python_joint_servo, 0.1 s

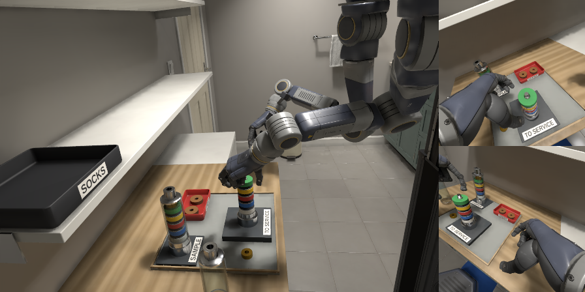R joints 61 0 -20 102 43 -93 -37, 378 -265 179, -8 42 -91, 98 20 0, 45, tips 15 6 125, 15 87 125, 6 44 74, -10 40 66, -21 39 59. L joints -96 48 109 108 -10 -62 -25, 428 12 197, -1 -35 -94, -100 4 -1, 70, tips 15 -4 124, 24 -89 125, 6 -89 125, -10 -41 65, -21 -39 59. Torso joints 755. Base. Camera 346 735 632, 18 -90 -40, -98 -15 -10
right.servo_j([1.058, 0.007, -0.351, 1.785, 0.758, -1.625, -0.650])
right.gripper.move(0.045)
right.move_thumb(0.015, 0.006, 0.125)
right.move_index(0.015, 0.087, 0.125)
right.move_middle(0.006, 0.044, 0.074)
right.move_ring(-0.010, 0.040, 0.066)
right.move_little(-0.021, 0.039, 0.059)
left.servo_j([-1.669, 0.830, 1.906, 1.885, -0.179, -1.082, -0.432])
left.gripper.move(0.070)
left.move_thumb(0.015, -0.004, 0.124)
left.move_index(0.024, -0.089, 0.125)
left.move_middle(0.006, -0.089, 0.125)
left.move_ring(-0.010, -0.041, 0.065)
left.move_little(-0.021, -0.039, 0.059)
torso.move(0.755)
base.move(0.000, 0.000, 0.000)

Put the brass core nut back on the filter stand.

right.servo_j([1.058, 0.007, -0.351, 1.787, 0.758, -1.626, -0.649])
right.gripper.move(0.044)
right.move_thumb(0.016, 0.005, 0.124)
left.servo_j([-1.647, 0.769, 1.880, 1.924, -0.188, -1.149, -0.485])
left.gripper.move(0.071)
left.move_thumb(0.015, -0.003, 0.124)
left.move_index(0.024, -0.090, 0.125)
left.move_ring(-0.010, -0.040, 0.066)
